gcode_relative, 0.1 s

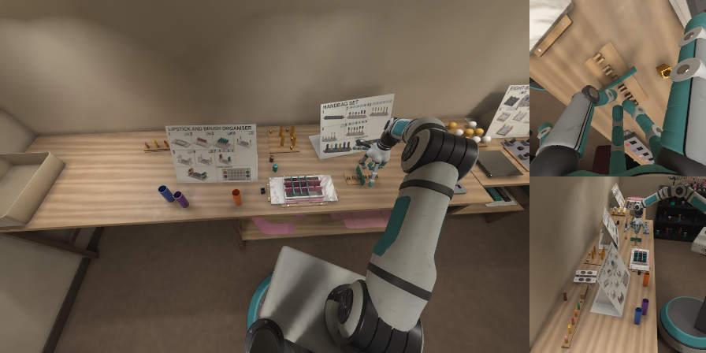R 730 -58 904, 0 1 -100, 43 -91 -1, 14, tips 0 -15 147, 113 -37 129, 9 12 146, -9 12 147, -113 -37 129. Base. Camera 10 212 1676, 52 20 -83, 36 -93 0

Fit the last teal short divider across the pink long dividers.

G91 G1 X-2.9 Y2.1 Z-10.1 A0.0 B0.0 C0.0 S14.5
